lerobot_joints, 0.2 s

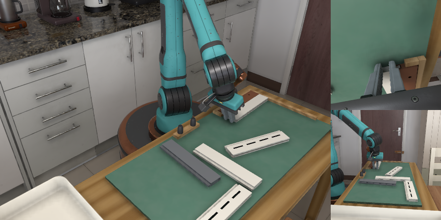R joints -21 -11 133 21 70 -127, 389 207 770, -29 25 -92, -66 -75 0, 14. Camera 1279 53 1377, -83 -7 -55, -7 100 -1
{"j1.pos": -21.1, "j2.pos": -11.1, "j3.pos": 133.3, "j4.pos": 21.0, "j5.pos": 69.8, "j6.pos": -126.7, "grip.pos": 13}

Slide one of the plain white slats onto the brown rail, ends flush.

{"j1.pos": -19.9, "j2.pos": -10.8, "j3.pos": 132.3, "j4.pos": 21.2, "j5.pos": 71.4, "j6.pos": -127.6, "grip.pos": 13}
